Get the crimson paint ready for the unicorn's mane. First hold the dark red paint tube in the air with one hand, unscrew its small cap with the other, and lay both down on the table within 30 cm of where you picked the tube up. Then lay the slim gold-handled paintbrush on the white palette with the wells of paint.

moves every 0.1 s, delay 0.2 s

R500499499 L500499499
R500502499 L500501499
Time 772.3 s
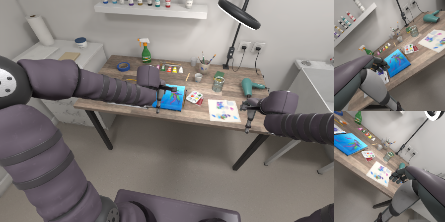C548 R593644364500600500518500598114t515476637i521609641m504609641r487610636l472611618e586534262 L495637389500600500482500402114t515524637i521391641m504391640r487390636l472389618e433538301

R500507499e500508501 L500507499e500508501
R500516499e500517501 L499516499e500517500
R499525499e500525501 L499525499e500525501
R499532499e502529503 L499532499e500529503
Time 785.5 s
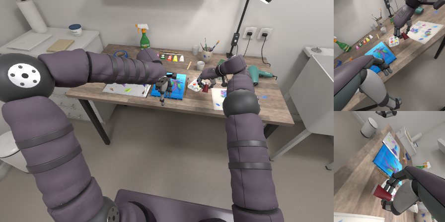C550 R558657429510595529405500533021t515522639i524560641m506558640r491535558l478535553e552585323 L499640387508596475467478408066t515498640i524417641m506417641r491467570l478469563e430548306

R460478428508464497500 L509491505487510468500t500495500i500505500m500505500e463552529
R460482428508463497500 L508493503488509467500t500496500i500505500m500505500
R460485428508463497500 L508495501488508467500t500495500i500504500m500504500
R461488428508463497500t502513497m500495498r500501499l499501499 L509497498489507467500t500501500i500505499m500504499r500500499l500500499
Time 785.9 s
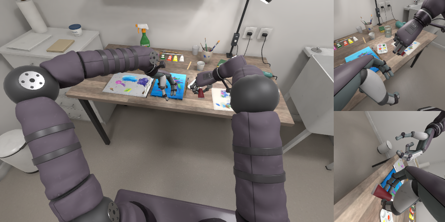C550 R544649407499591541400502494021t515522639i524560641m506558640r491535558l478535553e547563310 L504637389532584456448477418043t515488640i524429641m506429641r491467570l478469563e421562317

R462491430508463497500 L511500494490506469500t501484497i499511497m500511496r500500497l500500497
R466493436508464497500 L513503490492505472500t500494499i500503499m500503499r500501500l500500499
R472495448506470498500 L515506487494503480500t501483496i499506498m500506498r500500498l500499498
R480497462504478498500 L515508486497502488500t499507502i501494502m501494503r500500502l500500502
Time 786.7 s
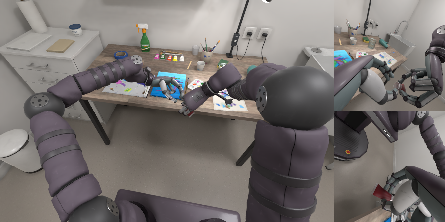C550 R524644373474585546425512435021t516522639i524560641m507558640r491536557l477536552e548544289 L513637384561551440432495427032t515481640i524434641m507434641r491468570l478469563e407591327

hold
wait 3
R502499500 L501498498
hold
hold
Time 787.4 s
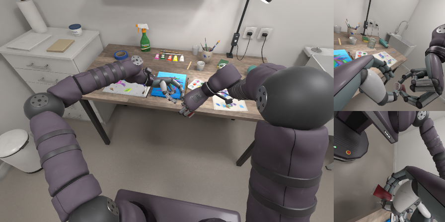C550 R523644373474585545426512434021t516522639i524560641m507558640r491536557l477536552e548544289 L513637384561551440432495427035t515483639i524434641m507433640r491468570l478469563e407591326

hold
L502500498499500500500
L509506494497501498500
L516511490495502497500
L519514487495503497500
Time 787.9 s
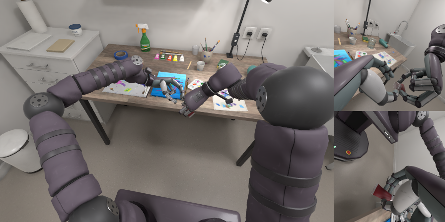C550 R524644373474585545426512434021t516522639i524560641m507558640r491536557l477536552e548544289 L513637384561551440432495427035t515483639i524434641m507433640r491468570l478469563e407591326

L517512487
L511507490
hold
hold
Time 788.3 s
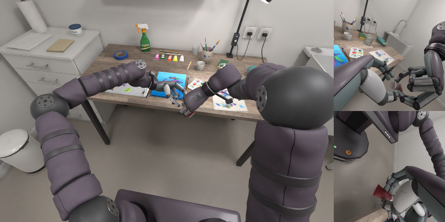C550 R524644373474585545426512434021t516522639i524560641m507558640r491536557l477536552e548544289 L518640380561546436430493429035t515483639i524434641m507433640r491468570l478469563e408595329

Lt500495500i500505500m500505500
hold
Lt500495500i500506500m500505500
Ri498492497m499496499 Lt500496500i500506500m500505500
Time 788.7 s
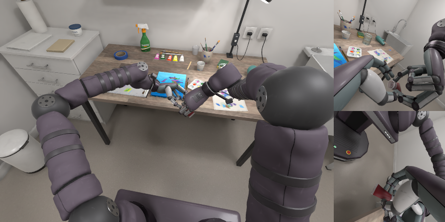C550 R524644373474585545426512434021t516522639i524560641m507558640r491536557l477536552e548544289 L519641379561546436430493429033t515482639i524435641m507434640r491468570l478469563e408595329

Lt500496500i500506500m500505500
Lt500501500i500506500m500505500
Li500506500m499500500
Lt500499500i499501500m500501500
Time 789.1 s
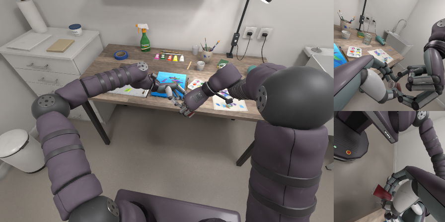C550 R524644373474585545426512434022t516522639i523560641m506558641r491536557l477536552e548544289 L519641379561546436430493429020t515477640i524443641m507440641r491468570l478469563e408595329

Lt501488498i499503498m500504498r500500498l500500498
Lt502481495i498506496m500508496r500500496l500500497
Lt501485496i499506497l500500497
Lt501484496i498508497m499508496r500500496l500500497
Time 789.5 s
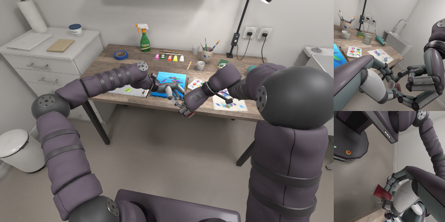C550 R524644373474585545426512434021t516523639i523560641m506558641r491536557l477536552e548544289 L519641379561546436430493429019t515477640i524445641m506442641r491468570l478469563e408595329

Lr500499496l500500497
Ll500499497
Lm500508497r500499497l500499497
Lr500499497l500499497
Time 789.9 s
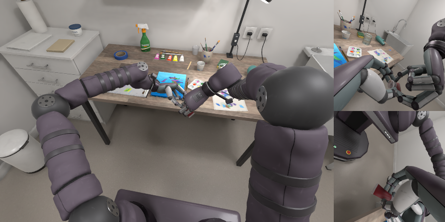C550 R524644373474585545426512434021t516523639i523560640m506558641r491536557l477536552e548544289 L519641379561546436430493429016t515475639i524446640m506442640r491467564l478468558e408595329

hold
Rt500506499i500496499m500497499 Lr500499497l499499498
Rt499500500i500499500m500499500
Rt500498500i500502500m500502500
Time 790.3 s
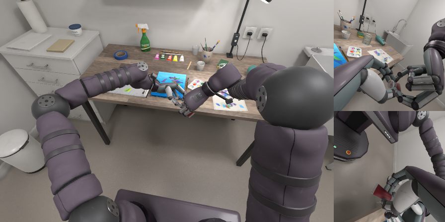C550 R524644373474585545426512434021t516523639i523560640m506558641r491536557l477536552e548544289 L519641379561546436430493429016t515475639i524446640m506442640r491466561l478467555e408595329

Rt500496500i500504500m500505500 Lr500498499l500499499
Ri500504500
hold
Rt500501500i500502500m500503500r500498505l501498504 Ll500499499
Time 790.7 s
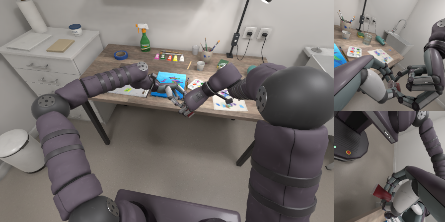C550 R524644373474585545426512434027t515520639i523562641m506560641r491536557l477536552e548544289 L519641379561546436430493429016t515475639i524446640m506442640r491465558l477466553e408595329

Rt500501500r500498506l501496507
Rm500502499r500499508l501497508
Rr500499507l500499506
Rr500498506l500500504 L501499498507505492500
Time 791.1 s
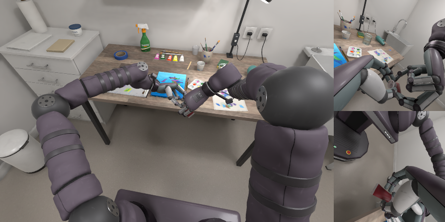C550 R524644373474585545426512434031t515519639i523565641m506565641r491535561l477533555e548544289 L519641379561546436430493429016t515475639i524446640m506442640r491463558l477465552e408595329

Rr500498504 L501499498520515479500e492559507
R500500499 L500499498532524466500
R501501499499501499500 L498500499539529458500
R502502498498501498500 L498500499542531456500t502482495i498509496m500509496
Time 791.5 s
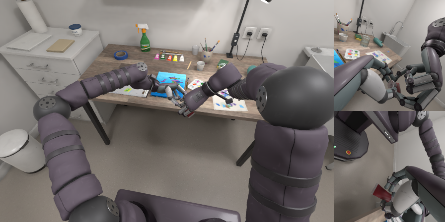C550 R524644373474585545426512434032t515519639i524565641m506566640r491532569l478532562e548544289 L519641379561546435426503433016t515475639i524446640m506442640r491463558l477465552e407600330

R503502498497501498500 L498501499542531455500t502480494i498510496m500510495
R502502498497501498500 L499501498542532455500t502478494i498511496m500511495
R502502498497502499500 L500501498542533455500
R502502498498502499500 L500502497535528462500
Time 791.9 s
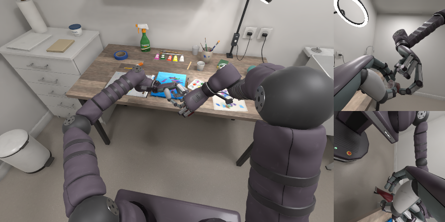C550 R524645373476586544425512435032t515519639i524565641m506566640r491532570l478532562e548544289 L519641379561547436426562474016t515475639i524446640m506442640r491463558l477465552e414631335

L501501497522518476500
hold
L501498498503503497500
Lt502485496i498507497m500508497r500500499
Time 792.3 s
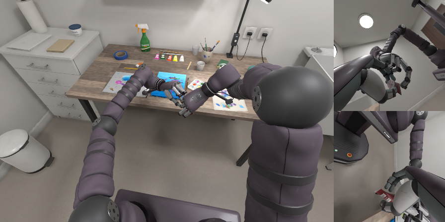C550 R525646372477588542424511436032t515519639i524565641m506566640r491532570l478532562e547545290 L518642379562546436460588525016t515475639i524446641m506442640r491463558l477465552e436638341

R500499499 L501499499
hold
hold
hold
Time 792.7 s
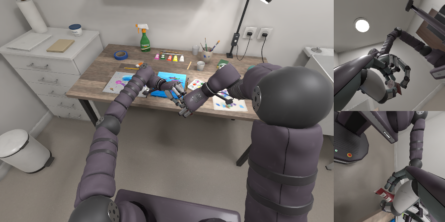C550 R525646372478588542424511436032t515519639i524565641m506566640r491532570l478532562e547545290 L519642379561546436463589528016t515475639i524446641m507442641r491463557l477465552e438638342

hold
R499499499 L499498499
hold
hold
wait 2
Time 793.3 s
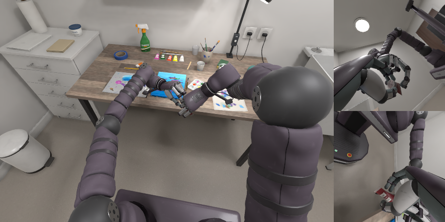C550 R525646372478588542424511436032t515519639i524565641m506566640r491532570l478532562e547545290 L518642379561546436463589528016t515475639i524445641m507442641r491463557l477465552e438638342

Rt500505500i500495500m500496500
hold
Ri500495500m500496500
Rt500503500i500494500m500496500
Rt499503500m500496500
Rt499504500i500494500m500496500
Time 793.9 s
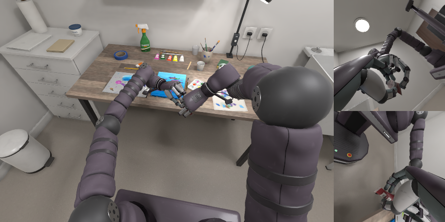C550 R524646372478588542424511436023t516523639i524561641m506562640r491532570l478532562e547545290 L518642379561546436463589528016t515475639i524445641m507442641r491463557l477465552e438638342

Rt500504500i500494500m500496500
Rt500499500i500494500m500496500
Rt500501500i500499499m501500500
Rt501509498i499497498m500497498r500500499l500500499
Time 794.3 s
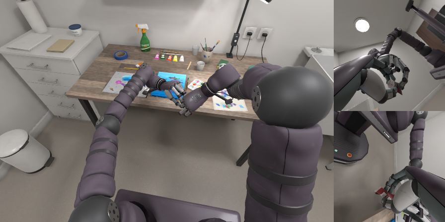C550 R525646372478588542424511436014t515526640i524554641m506557640r491532570l478532562e547545290 L518642379561546436463589528016t515475639i524445641m507442641r491463557l477465552e438638342

Rt502518495i498494497m500494497r500500496l500500497
Rt502522494i498490496m499491496
Rt501520494r500500496l500501497
Ri498489496m500491496r500501496l500501497
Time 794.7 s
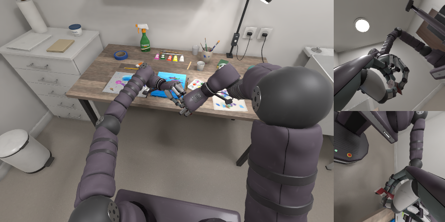C550 R525646372478588542424511436011t515528639i524552641m506556640r491532568l478532561e547545290 L518642379561546436463589528016t515475639i524445641m507442641r491463557l477465552e438638342

Rl500501497
Rr500501497l500501497
Rr500501497l500501497
hold
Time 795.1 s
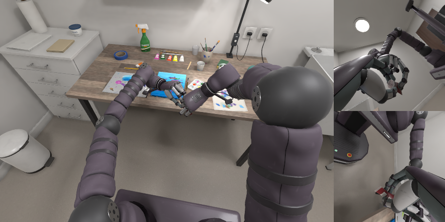C550 R525646372478588542424511436009t515529639i524551641m507555640r491533563l478533557e547545290 L518642379561546436463589528016t515475639i524445641m507442641r491463557l477465552e438638342

Rt502519494r500501497l500501497 L501499499498498502500
L501498499487490514500e474505492
L501498499474480528500
Rt501520494r500502499l499501499 L501497499463472539500
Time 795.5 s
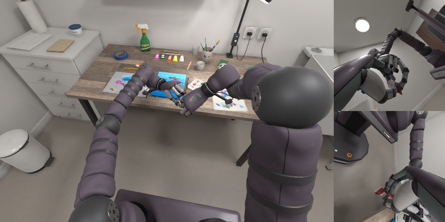C550 R525646372478588542424511436009t515529639i524551641m507555640r491534560l478534553e547545290 L518642379561546436462589527016t515475639i524445641m507442641r491463557l477465552e438638342

L501497499458468544500t502483496i499508497m499511495
L501498500456466545500t504481495i498508496m499513494
Ri498492496m499495498 L501500500456466546500t507479494i498508496m499514493
L501501501456466546500i498507497
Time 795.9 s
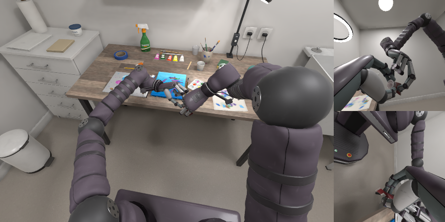C550 R525645372477588542424511436009t516528640i524550640m507553638r491536558l477536552e547545290 L519641379560547435431571487016t511475639i524447640m507441641r491463557l477465552e419634337

Ri498493497m500497499 L501501501457466546500t510478494
L501501501457466546500e517386483
R500499499500500500500t501521493m500494498 L501500500458466547500
L501500501458466547500
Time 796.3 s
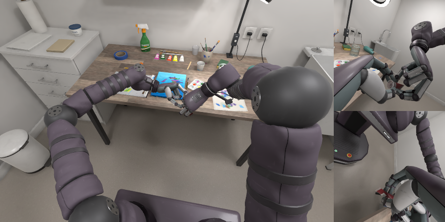C550 R525646372478588542424511436009t516528640i524551640m506554639r491537558l477536551e547545290 L519641379560545434423511437015t514475639i524447640m507442640r491463557l477465552e407606331

L501499501458467547500e563425490
L500498501458467547500
L500498501458467547500
L500499501458467547500
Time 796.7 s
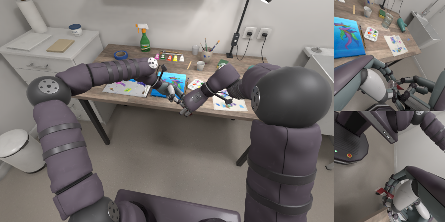C550 R525646372478588541424511436009t516529639i524552641m507555640r491537558l477536551e547545290 L519642379561545435462444426015t516475639i524447640m507443640r491463557l477465552e421573326

L501500500457468547500
L500500500457468547500e566525526
L500500499459470545500
L500499498470479533500t502478493
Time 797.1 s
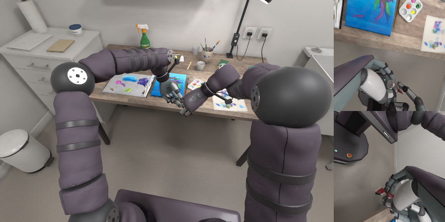C549 R528644377478588542424511436009t515529639i524552641m507555640r491537558l477536551e549543294 L522641384562545436523411461015t516475639i524447640m507442640r491463557l477465552e445565333

L500499498483489519500
hold
hold
R500499499 Lt503485497i499505498m499510496
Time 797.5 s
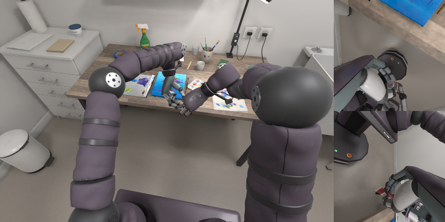C550 R524646372478588542424511436009t515529639i523552641m507555640r491537558l477536551e546545290 L519642380562546437563422505015t515475639i524447640m507442640r491463557l477465552e457575335

Lm499509496
Rt501515495i499493497m499494498 Lt501493498i499503499m500505498
Rt501511497i499494498m499496499 Lt500499500i500501500m501500500
Rt500509497i499495498m500497499 Lt500502500i500498500m501498500
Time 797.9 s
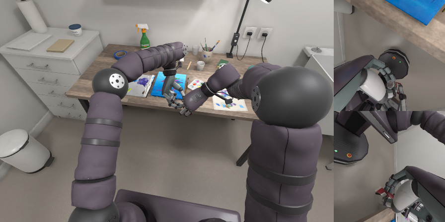C550 R524646372478588542424511436009t515529639i524552641m507555640r491537558l477536551e546545290 L519642380561546436564424507016t515475639i524446640m506442640r491463557l477465552e459576335

Rt500507498i499496499m500498499 Lt500503500i500496500m500496500
Rt500506498i499497499 Lt500506500i500489500m500493500r500502503l500501503
Rt500506499m500498499l500499501 Li500489500m499493500r500502506l500502505
Rt500505499r500499501l501499502 Lt500502500i500494500m500497500r500501508l500502505
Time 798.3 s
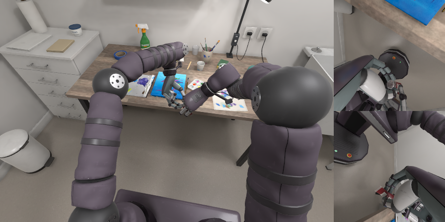C550 R524646372478588542424511436011t515529639i524552641m506556641r491537558l477536551e546545290 L519642380561546436564424507021t515477640i524444641m507439641r491463557l477465552e459576335

Rm500498499r500499502 L500499499r500501507l500501506
Rt501505499i500497499r500499503l500499502 Lr500502506l500501505
Rt501504499l500499502 Lr500502505l500501504
Ri500498499r500499502
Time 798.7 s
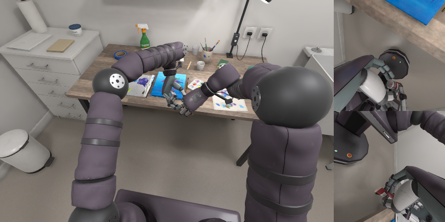C550 R524646372478588542424511436012t515528639i524553641m506556641r491536559l477535553e546545290 L519642380561546436564424507033t515482639i524434641m507434641r491466565l477467558e459576335

Ll500501501
Rr500499501l500500501 L500499499507506492500
L501499499520515479500
Rr500500501 L501498499533525465500
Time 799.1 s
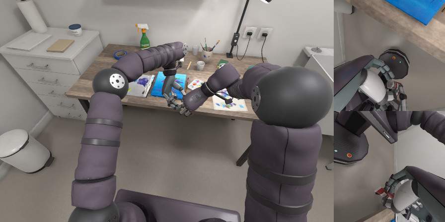C550 R524646372478588542424511436012t515528639i524553641m506556641r491535561l477534555e546545290 L519642380561546436564424507032t515481639i524435641m507434641r491468570l477468562e459576335

Rr500500501 L500497498541530458500e439471476
Rl500499501 L500497498544532455500
L500497498544532455500
L500497498544532454500
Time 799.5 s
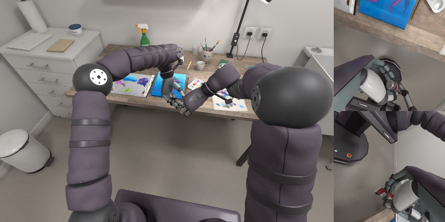C550 R524645372478588542424511436012t515528639i524553641m506556641r491534562l477534556e546545290 L519642380561545435536411472032t515481639i524435641m507434641r491468570l477469562e447568330

L500497498544532454500e435531496
L499498498544531454500
L499498498544531453500
L498497498544531453500
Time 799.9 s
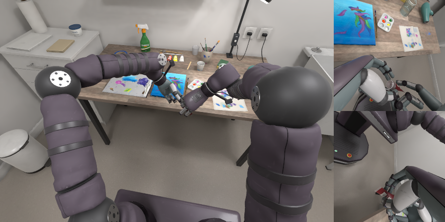C550 R524646372478588542424511436012t515528639i524553641m506556641r491534563l477533557e546545290 L520642380560545434474433430032t515481639i524435641m507434641r491468570l477469562e427570326

L498497499544531452500e460615514
L497497499544531452500
L497499499544532452500
L497500500543532453500
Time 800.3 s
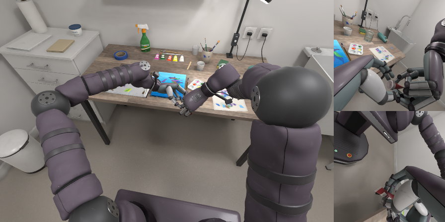C550 R524646372478588542424511436012t515528639i524553641m506556641r491534563l477533557e547545290 L520641379560547435428495431032t515481639i524435641m507434641r491468570l477469562e409596329

L497501499543533453500
L498502499543533454500
L499503498543533453500
L500504497535528461500
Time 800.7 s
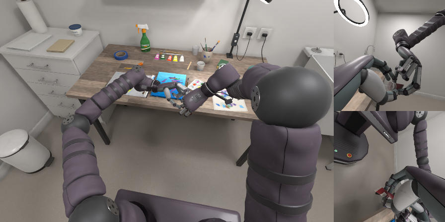C549 R528645377478588542424511436012t515528639i524553641m506556641r491534563l477533557e550543294 L522639383561547436425561474032t515481639i524435641m507434641r491468570l477469562e417628339

L501504497522519475500
hold
hold
hold
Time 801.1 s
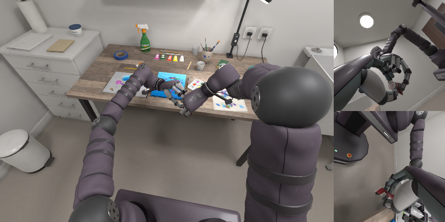C549 R528645376478588542424511436012t515528639i524553641m506556641r491534563l477533557e549543294 L522640383562546436459588525032t515481639i524435641m507434641r491468570l477469562e439636346

hold
hold
L500499498500500500500
Lt500495500i500505500m500505500
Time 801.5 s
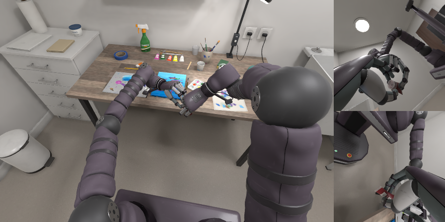C549 R528644376478588542424511436012t515528639i524553641m506556641r491534563l477533557e550543294 L522640383561546435463589528032t515481639i524435641m507434641r491468570l477469562e441636346

hold
Li500505500m500506500
Lt500496500i500505500m500506500
Lt500496500i500505500m500506500
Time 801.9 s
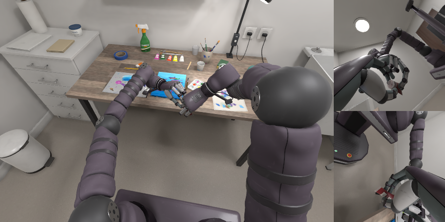C549 R528645376478588542424511436012t515528639i524553641m506556640r491534563l477533557e550543294 L522640383561546435463589528024t515477640i524439641m507439641r491468570l477469562e441636346

Lt500501500i500505500m500501500
Li500505500
Li500506500
Lt500498499i499501499m499502499
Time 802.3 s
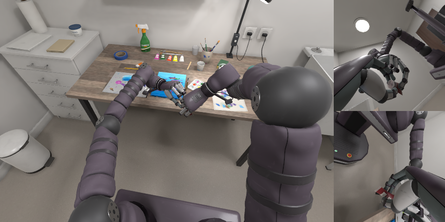C549 R528645376478588542424511436012t516528639i524553641m506556640r491534563l477533557e550543294 L522640383561546435463589528020t515478640i524445641m507442641r491468570l477469562e441636346

Lt501493499i499501499m499504499r500500499
Lt501492499r500500496l500499497
Li499503499m500503499
Lt500492499m500504498r500500496l500499497
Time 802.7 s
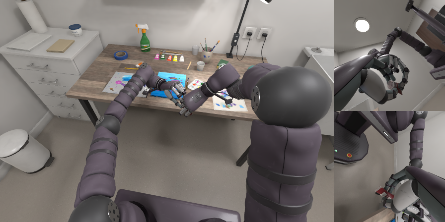C549 R528645376478588542424511436012t516528639i524553641m506556641r491534563l477533557e549543294 L522640383561546435463589528018t515477639i524446641m506443641r491468569l477469562e441636346

Lt500491498i499504498m500505497r500499496l500499497
Ll500499497
Lr500499497l500499497
Lr500499497l500499497
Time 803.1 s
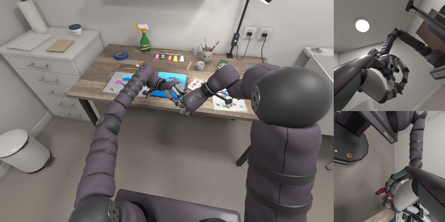C549 R528645376478588542424511436012t516528639i524553641m506556640r491534563l477533557e550543294 L522640383561546435463589528017t515476640i523446640m506443640r491467564l477467558e441636346

hold
L500499499498498502500r500499497l500499497
L501498500487490514500e476506493
L501497500474480528500
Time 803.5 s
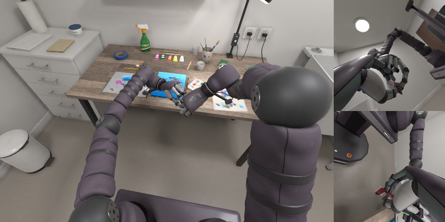C549 R528644376478588542424511436012t516528639i524553641m506556640r491534563l477533557e550543294 L522640383561546435463589528017t515476640i523446640m506443640r491466560l477466554e441636346

L501497500463472539500m500505498r500498499l500499499
L501497500458468544500t501491498
L501499500456466545500t501489498i499504499m500506498r500499499
L502500501456466545500t501488497i499505498
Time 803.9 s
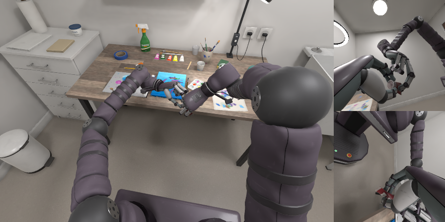C550 R524645372478588542424511436012t516527639i524553641m506556640r491534563l477533557e547545290 L519641379560547435435576494017t514476639i523447640m506443640r491464558l477465552e425637338

L501500501457465546500m500507497
L501501501457466546500
L501501501457466546500
L501501501457466546500
